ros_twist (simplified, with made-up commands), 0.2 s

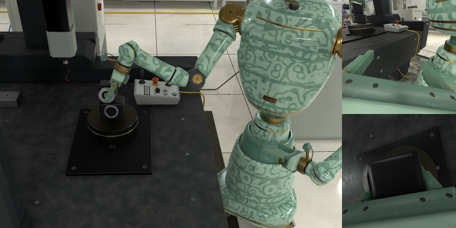R 502 -593 199, 36 -31 -88, -84 -51 -16, 80. L 316 92 61, -27 -96 -7, -92 28 -27, 110. Camera 1576 292 1093, -71 -39 -58, -49 87 3

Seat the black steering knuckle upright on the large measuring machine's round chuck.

right_twist: {linear: {x: 0.033, y: 0.020, z: -0.014}, angular: {x: -0.20, y: 0.33, z: 0.03}}
right_gripper: {position: 0.070}
left_twist: {linear: {x: 0.000, y: 0.000, z: 0.000}, angular: {x: 0.00, y: 0.00, z: 0.00}}
left_gripper: {position: 0.110}
